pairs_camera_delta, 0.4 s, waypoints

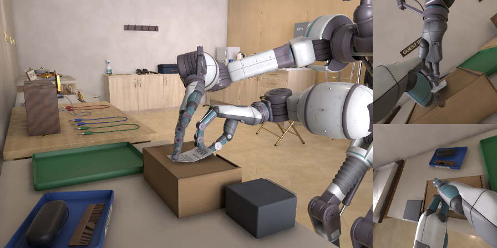R 83 16 861, 68 64 -35, -73 62 -29, 36, tips 72 128 92, 37 177 120, 9 192 123. L 53 59 878, -57 82 -6, 75 54 38, 19, tips 21 -37 153, 30 -76 155, 6 -76 155. Base. Camera 387, 0 -97 -23

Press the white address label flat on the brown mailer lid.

R: position x=-1 y=+8 z=+4 rotation rx=+1.8 ry=+1.3 rz=-3.8 grip=-3 index index_x=+0 index_y=+0 index_z=+0 middle middle_x=-22 middle_y=-3 middle_z=+1 | L: position x=+18 y=-4 z=+8 rotation rx=+0.0 ry=+0.0 rz=-0.2 grip=-4 thumb thumb_x=+0 thumb_y=-3 thumb_z=+1 index index_x=+0 index_y=+0 index_z=+0 middle middle_x=+0 middle_y=+0 middle_z=+0 | base forward=+0 left=+0 turn_left=+0.0
